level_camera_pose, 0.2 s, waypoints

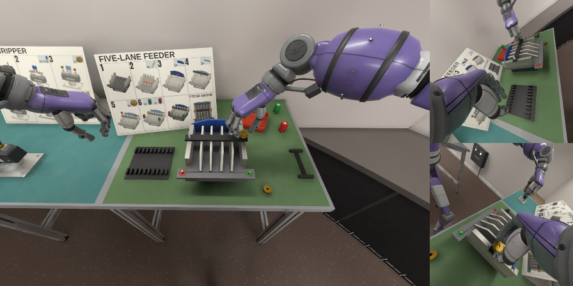R 87 346 339, 0 100 0, -98 0 -22, 28, tips 14 25 124, 24 68 125, 6 68 126, -10 40 66. L -306 307 291, 0 100 0, -77 0 -64, 16, tips 15 -32 124, 24 -62 125, 6 -62 125, -10 -41 65. Base. Head 0 50. Camera 504, 0 76 64, 100 0 0
R522587335500600500402500478028t500500500i500500500m500500500r500500500 L424577323500600500423500436016t500500500i500500500m500500500r500500500 B500500500 E500500

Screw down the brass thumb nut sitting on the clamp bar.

R521587335500600500424500435028r500500499 L423577323500600500423500436016
